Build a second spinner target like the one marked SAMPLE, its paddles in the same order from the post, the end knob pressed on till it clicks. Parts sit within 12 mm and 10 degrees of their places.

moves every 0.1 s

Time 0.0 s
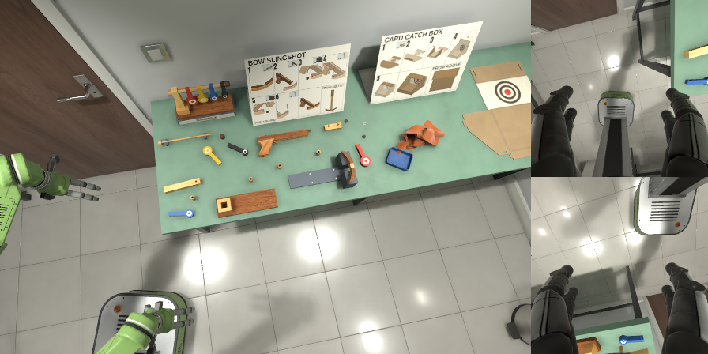C574 R421766207500600500400500505126t518426647i518574647m482574647r482426647e365726159 L337743306500600500600500495126t518574647i518426647m482426647r482574647e305696237

R499499499 L499499499
R508501498498497498500 L489499500503500501500
R523504496496492495500 L474499501507501503500
R540505494494487490500 L458501502512502505500
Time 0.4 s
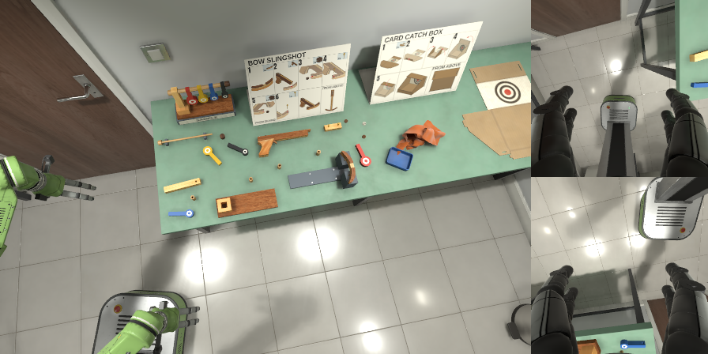C574 R427768206504600496400504497126t518426647i518574647m482574647r482426647e367726160 L331743307497600506600503495126t518574647i518426647m482426647r482574647e303700235

R552505492491483487500 L447501504516503508500
R559504491490480484500 L440501504520503511500
R563501492489479482500 L436500505524503513500
R564497493489478481500 L435502505526504514500
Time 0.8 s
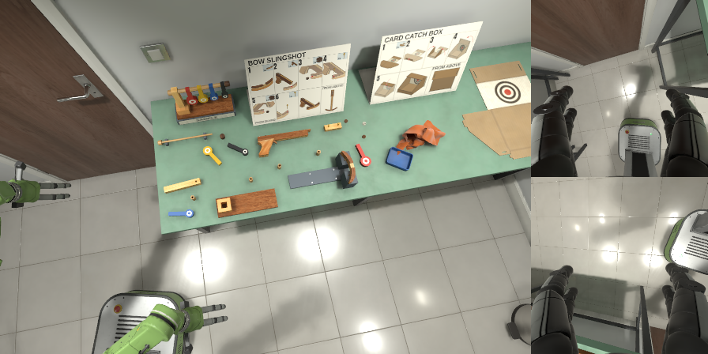C574 R452769203527595487408522469126t518426647i518574647m482574647r482426647e374729166 L307743310484592536598519493126t518574647i518426647m482426647r482574647e294717224

R564494495488477480500 L435503505528504516500
R563490498488477478500 L435503505529504517500
R562487502488476477500 L436502506529503517500
R560482506487475476500 L435502506528503517500
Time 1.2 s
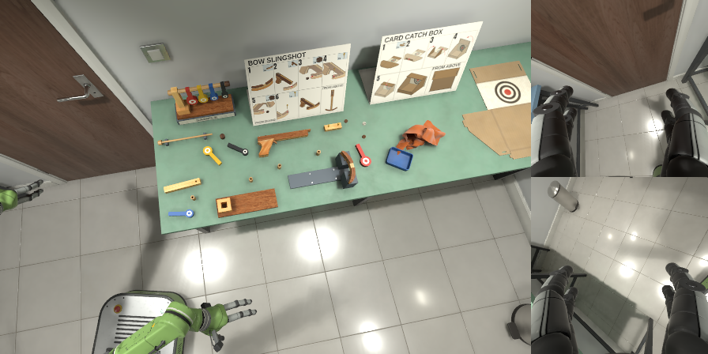C574 R476766203553583485428536440126t518426647i518574647m482574647r482426647e380731170 L283744313470570564592540499126t518574647i518426647m482426647r482574647e283731204

R559479509486475475500 L435503506528503517500
R556476514485475474500 L436503506526502515500
R551474518485475473500 L438503507523502513500
R544472521484475473500 L445503506519502511500
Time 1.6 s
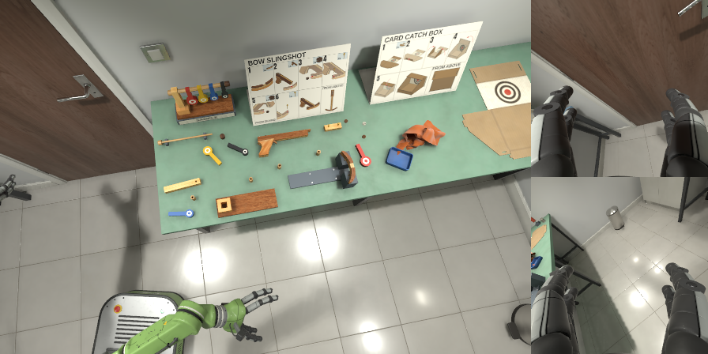C574 R502755210584554496472537411126t518426647i518574647m482574647r482426647e384732172 L254744317461534585581557514126t518574647i518426647m482426647r482574647e276738189

R536472524484476472500 L453503504515501509500
R527475524486480474500 L469501502510500506500
R518480521489484477500 L485501501505500503500
R510486514493489484500
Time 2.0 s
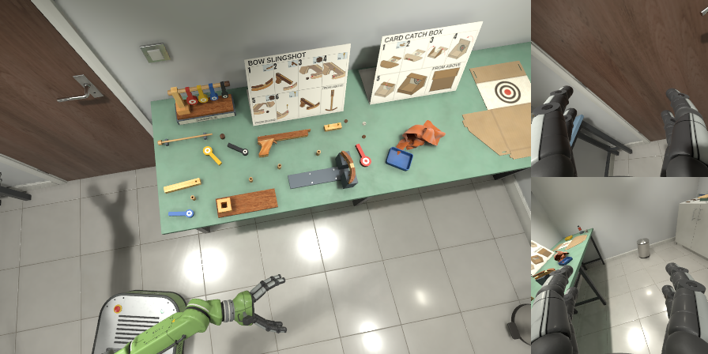C574 R513745220596525512506523403126t518426647i518574647m482574647r482426647e386734173 L244744318459522589577561520126t518574647i518426647m482426647r482574647e273739185

R503493506497494492500
hold
R499499499
hold
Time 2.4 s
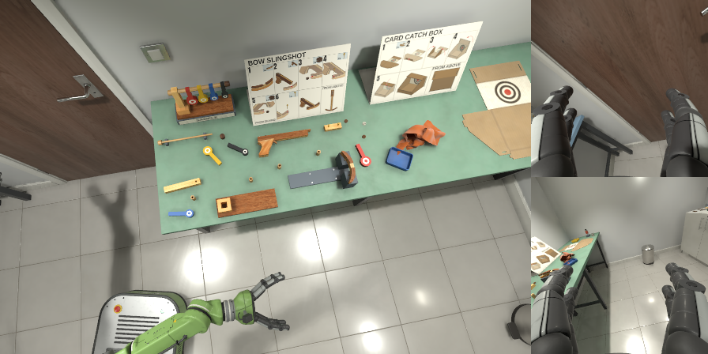C574 R514744221597521514510521403126t518426647i518574647m482574647r482426647e386734173 L244744318459521589576561520126t518574647i518426647m482426647r482574647e273739185

hold
R499498499
R499498498 L498499499
R499498498
hold
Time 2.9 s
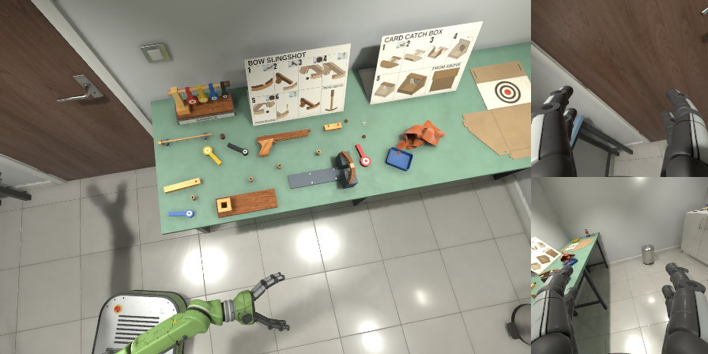C574 R514744220597521514510521403126t518426647i518574647m482574647r482426647e386734173 L244744318459521589576561520126t518574647i518426647m482426647r482574647e273739185

hold
hold
L500498499
L501494501502502502500
R499499499 L504486503505504506500
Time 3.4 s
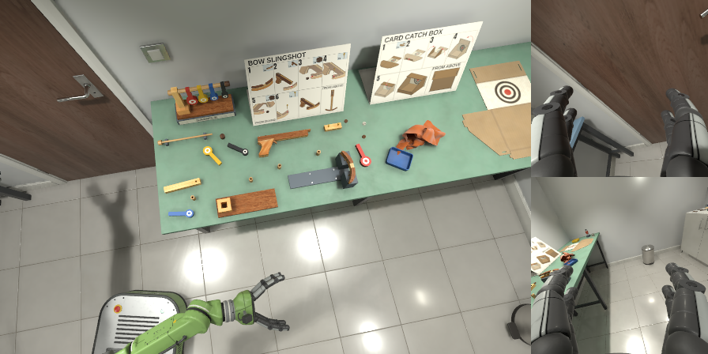C574 R514744220597521514510521403126t518426647i518574647m482574647r482426647e386734173 L244742318460519590576562520126t518574647i518426647m482426647r482574647e273739185

L508477506508506511500
L514468508511509515500
L521462508513512518500
L529459507514515521500
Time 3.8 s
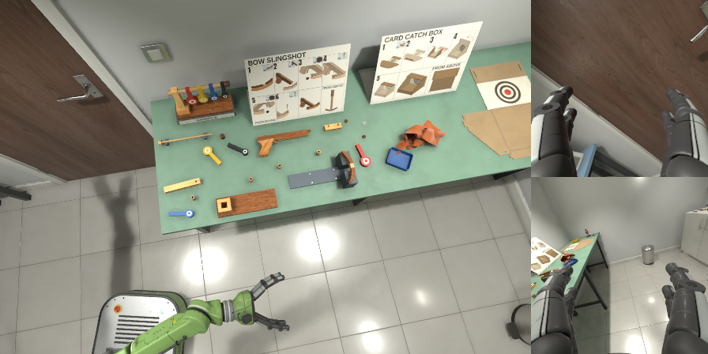C574 R514744220597521514510521403126t518426647i518574647m482574647r482426647e386734173 L251729322471497596563575521126t518574647i518426647m482426647r482574647e273739185

L538458504515518524500
L547461500516521526500
L554467495515523527500
L559475490514524527500
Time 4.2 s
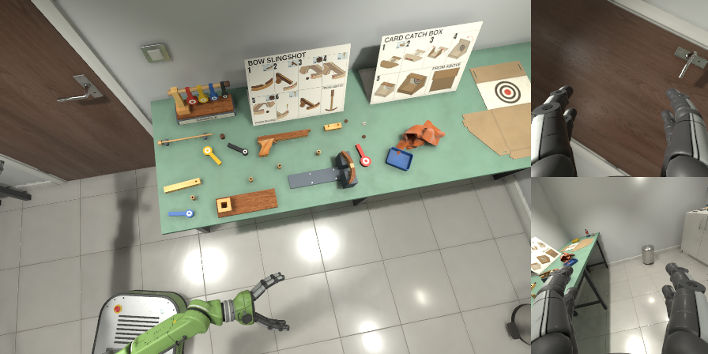C574 R514744220597521514510521403126t518426647i518574647m482574647r482426647e386734173 L272714322505473596539589523126t518574647i518426647m482426647r482574647e273739185

L561484485512524528500
L560495480510524527500
L555504478507523526500
L547510478505521523500
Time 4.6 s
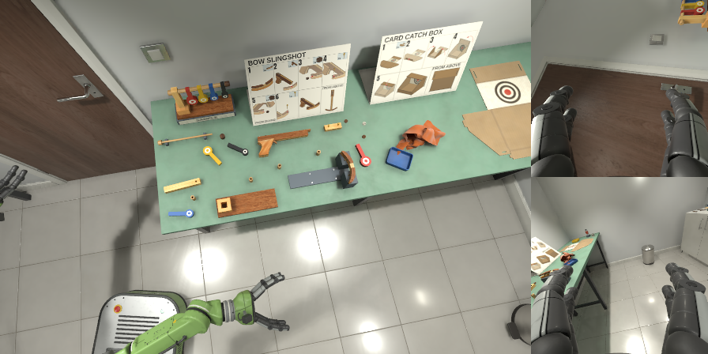C574 R514744220597521514510521403126t518426647i518574647m482574647r482426647e386734173 L295712316540470587515595526126t518574647i518426647m482426647r482574647e273739185

L539513479504518520500
L530514481503515516500
L520512485502512512500
L511508491501508508500
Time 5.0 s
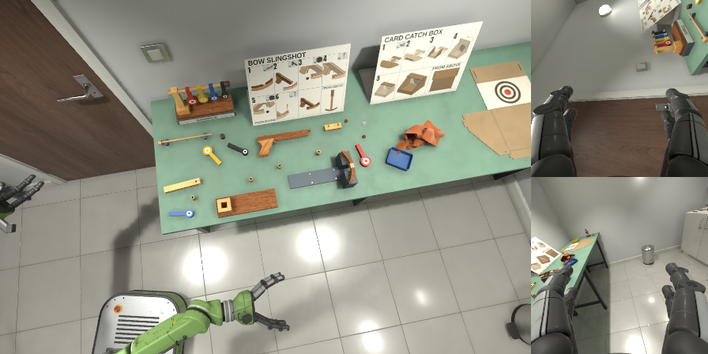C574 R514744220597521514510521403126t518426647i518574647m482574647r482426647e386734173 L310718308564480574497596528126t518574647i518426647m482426647r482574647e273739184

L504503496
hold
hold
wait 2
L499500498
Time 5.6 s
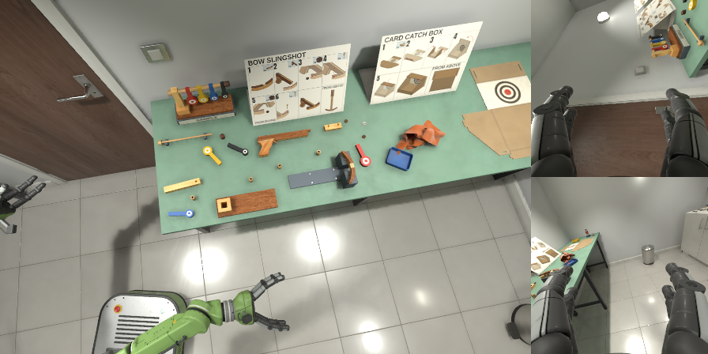C574 R514744220597521514510521403126t518426647i518574647m482574647r482426647e386734173 L310719307566481573496596528126t518574647i518426647m482426647r482574647e273739185

hold
L499499498
hold
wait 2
R499498499
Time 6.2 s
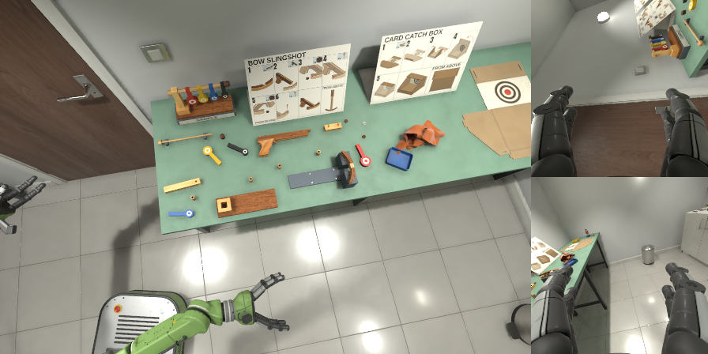C574 R514744220597521514510521403126t518426647i518574647m482574647r482426647e386734173 L310719307566481573496596528126t518574647i518426647m482426647r482574647e273739185

R500495501499499498500
R500488505496496494500
R500480511493493489500
R499472517491490485500
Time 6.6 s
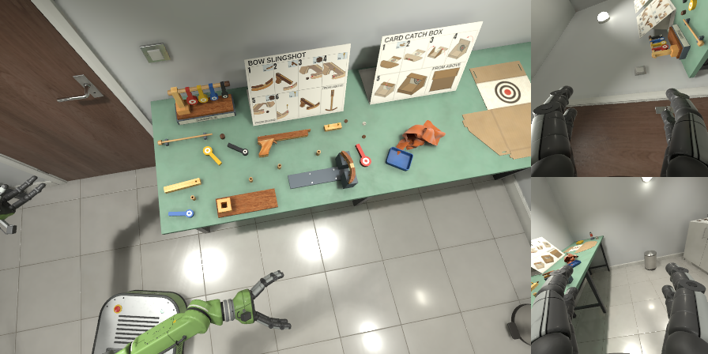C574 R514740223597514518516515402126t518426647i518574647m482574647r482426647e386734173 L310719307566481573496596528126t518574647i518426647m482426647r482574647e273739185

R496465524488486481500
R490461530486483477500
R483461536483481474500
R475465542481479472500
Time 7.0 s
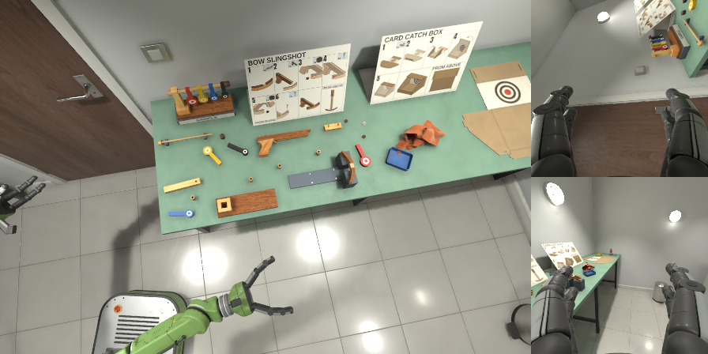C574 R510724236592491538537488408126t518426647i518574647m482574647r482426647e386734173 L310719307566481573496596528126t518574647i518426647m482426647r482574647e273739185

R467470545479477471500
R460479546479475472500
R455489544478475473500
R452498540478476475500
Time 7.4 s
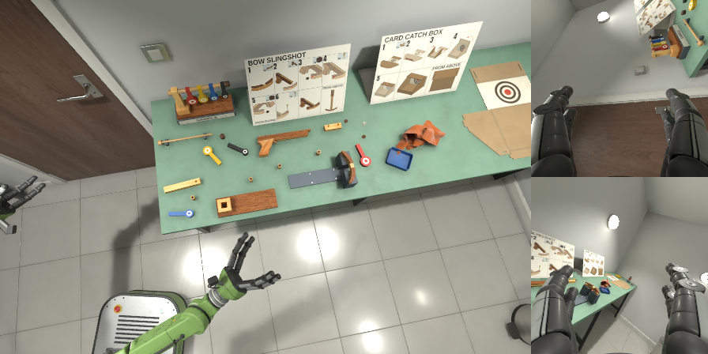C574 R497715253571476566550451429126t518426647i518574647m482574647r482426647e386733173 L310719307566481573496596528126t518574647i518426647m482426647r482574647e273739185

R453506534479477477500
R456512527481478480500
R462515520484481484500
R469515514487485488500
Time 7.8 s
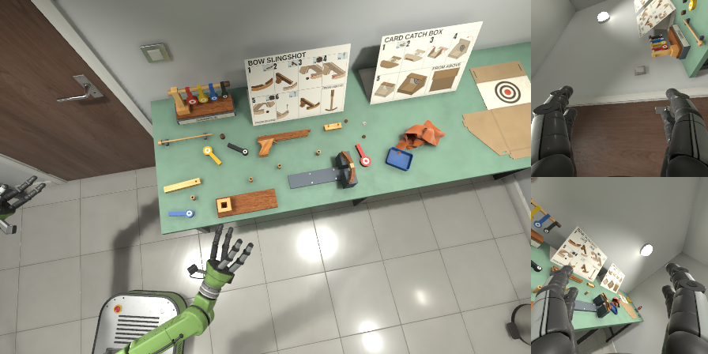C574 R476719268538482591546418465126t518426647i518574647m482574647r482426647e386733173 L310719307566481573496596528126t518574647i518426647m482426647r482574647e273739185

R478512509490489491500
R487507504494493494500
R494502500
R498500499499499500500
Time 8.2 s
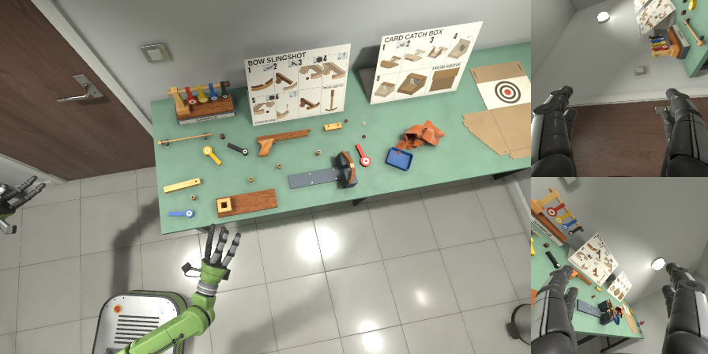C574 R470723271527488596541412478126t518426647i518574647m482574647r482426647e386733173 L310719307566481573496596528126t518574647i518426647m482426647r482574647e273739185

R499499499
hold
Rt500503500i500497500m500497500r500503500 L500501498499500500500t500497500i500503500m500503500r500497500
Rt500508500i500492500m500492500r500508500 L502510493491500500500t500492500i500508500m500508500r500492500
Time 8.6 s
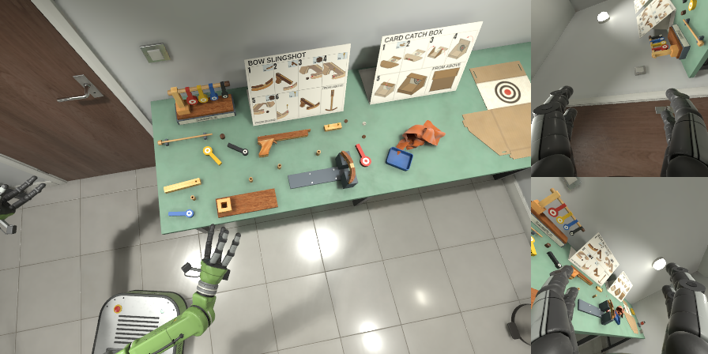C574 R470723271527489596541412478126t518426647i518574647m482574647r482426647e386733173 L310719307566481573496596528126t518574647i518426647m482426647r482574647e273739185

Rt500512500i500488500m500488500r500512500 L506520487483501500500t500488500i500512500m500512500r500488500
Rt500510500i500489500m500489500r500511500 L509528481475501500500t500490500i500511500m500511500r500489500
Rt500508500i500489500m500489500r500511500 L510531480469500500500t500492500i500511500m500511500r500489500
Rt500506500i500489500m500489500r500511500 L509532480465498500500t500494500i500511500m500511500r500489500
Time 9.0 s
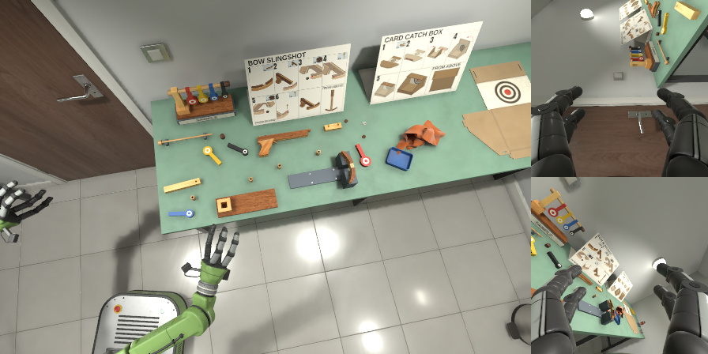C574 R470723271527489596541412478103t518440647i518559647m482559647r482441647e386733173 L314730301566506575496600496103t518560647i518441647m482441647r482559647e274739178

Rt500505500i500489500m500489500r500511500 L509530482463496500500t500495500i500511500m500511500r500489500
Rt500506500i500489500m500489500r500511500 L508528483463493500500t500494500i500511500m500511500r500489500
Rt500507500i500489500m500489500r500511500 L508527485463490501500t500493500i500511500m500511500r500489500
Rt500508500i500489500m500489500r500511500 L508527485464488502500t500492500i500511500m500511500r500489500
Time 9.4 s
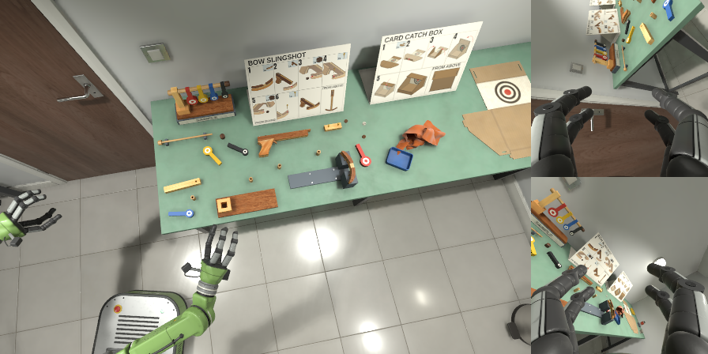C574 R470723271527489596541412478082t518448647i518546647m482546647r482454647e386733173 L318743294560543568499585447082t518552647i518454647m482454647r482546647e275738178

Rt500508500i500489500m500489500r500511500 L508525485465486502500t500492500i500511500m500511500r500489500
Rt500509500i500488500m500488500r500512500 L508525485466484503500t500491500i500512500m500512500r500488500
Rt500509500i500488500m500488500r500512500 L508524486467482505500t500491500i500512500m500512500r500488500
Rt500509500i500488500m500488500r500513500 L508526485468481507500t500491500i500512500m500512500r500488500
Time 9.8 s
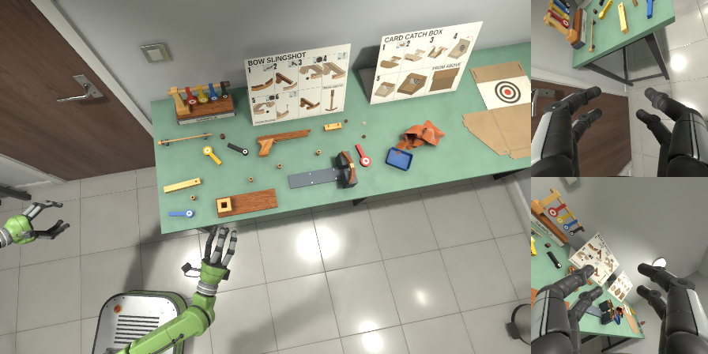C574 R470723271527489596541412478061t518457647i518534647m482534647r482466647e386733173 L320754289546570554510557418061t518543647i518466647m482466647r482534647e277736185

Rt500511500i500494500m500494500r500506500 L509526485469479508500t500489500i500506500m500506500r500494500e516492529
Rt500512500i500494500m500494500r500505500 L510529484470477509500t500488500i500505500m500505500r500495500e518492529
Rt500512500 L510530484472476510500t500488500e520490528
Rt500507498i500486496m500486496r500514496 L511533483475477512500t500492498i500514496m500514496r500486496e521488526
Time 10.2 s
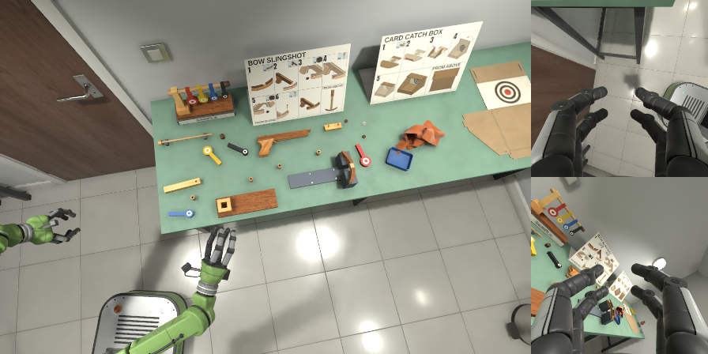C574 R470723271527489596541412478035t518473647i518524647m482524647r482476647e386734173 L324767281522594526536517408036t518527647i518475647m482475647r482525647e284733196

Rt500502500i500499500m500499500r500501500 L511534482477478512500t500498500i500501500m500501500r500499500e521488524
Rt500502500i500502500m500502500 L510532482481480512500t500499500
L507527485486484510500
L504516490492490506500
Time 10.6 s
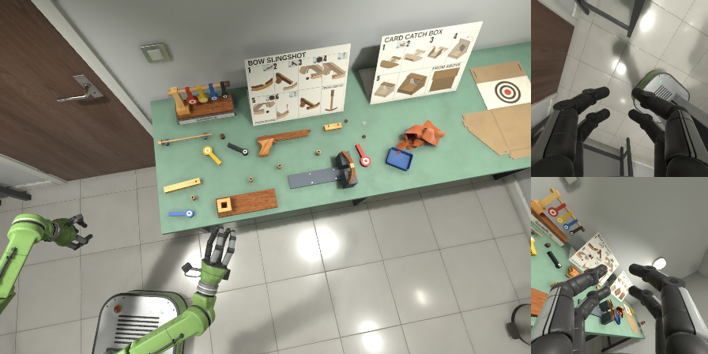C574 R470723271527489596541412478029t518476647i518521646m482521646r482478647e386733173 L328780275503600505557502418030t518524647i518478647m482478647r482522647e292728204

Rr500499500 Li500499500m500499500r500501500
hold
L499499499
hold
